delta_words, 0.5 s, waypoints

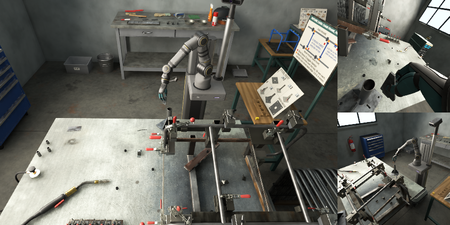R -1 951 1246, 23 96 -15, -65 3 -76, 0, tips 13 32 105, 17 46 104, 4 44 102. Base. Camera 1198, 2 66 76, 100 -3 0

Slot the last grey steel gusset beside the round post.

R left 2 down 134 away 1 cw 1t501514495i500492497m499494497 B500500500
